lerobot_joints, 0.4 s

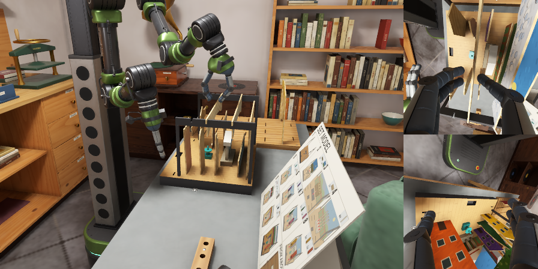R joints 47 -7 126 7 -106 -151, 315 -379 126, -1 56 -83, -35 77 53, 126, tips 0 -75 145, 12 74 146, -12 74 146. L joints -53 46 70 -24 -95 -134, 494 -278 251, -15 -1 -99, 99 -2 -15, 23, tips 0 21 146, 12 -20 147, -12 -20 147. Torso joints 658. Base. Camera 660 -1306 529, -19 91 -38, 98 21 0
{"right_j1.pos": 47.4, "right_j2.pos": -7.4, "right_j3.pos": 125.6, "right_j4.pos": 7.1, "right_j5.pos": -106.5, "right_j6.pos": -151.3, "right_grip.pos": 100, "right_thumb_x.pos": 0.0, "right_thumb_y.pos": -75.2, "right_thumb_z.pos": 145.2, "right_index_x.pos": 11.5, "right_index_y.pos": 73.9, "right_index_z.pos": 146.4, "right_middle_x.pos": -11.5, "right_middle_y.pos": 73.8, "right_middle_z.pos": 146.5, "left_j1.pos": -52.7, "left_j2.pos": 46.1, "left_j3.pos": 70.3, "left_j4.pos": -23.9, "left_j5.pos": -94.8, "left_j6.pos": -134.5, "left_grip.pos": 18, "left_thumb_x.pos": 0.0, "left_thumb_y.pos": 20.5, "left_thumb_z.pos": 145.5, "left_index_x.pos": 11.5, "left_index_y.pos": -19.7, "left_index_z.pos": 146.6, "left_middle_x.pos": -11.5, "left_middle_y.pos": -19.7, "left_middle_z.pos": 146.7, "t1.pos": 657.7, "forward.pos": 0.0, "left.pos": 0.0, "turn_left.pos": 0.0}

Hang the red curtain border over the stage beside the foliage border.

{"right_j1.pos": 47.4, "right_j2.pos": -7.4, "right_j3.pos": 125.6, "right_j4.pos": 7.1, "right_j5.pos": -106.5, "right_j6.pos": -151.3, "right_grip.pos": 100, "right_thumb_x.pos": 0.0, "right_thumb_y.pos": -75.2, "right_thumb_z.pos": 145.3, "right_index_x.pos": 11.5, "right_index_y.pos": 73.9, "right_index_z.pos": 146.5, "right_middle_x.pos": -11.5, "right_middle_y.pos": 73.6, "right_middle_z.pos": 146.5, "left_j1.pos": -44.6, "left_j2.pos": 38.1, "left_j3.pos": 89.5, "left_j4.pos": -13.5, "left_j5.pos": -104.4, "left_j6.pos": -144.5, "left_grip.pos": 19, "left_thumb_x.pos": 0.0, "left_thumb_y.pos": 20.5, "left_thumb_z.pos": 145.6, "left_index_x.pos": 11.5, "left_index_y.pos": -20.0, "left_index_z.pos": 147.1, "left_middle_x.pos": -11.5, "left_middle_y.pos": -19.4, "left_middle_z.pos": 146.7, "t1.pos": 657.7, "forward.pos": 0.0, "left.pos": -0.2, "turn_left.pos": 0.0}
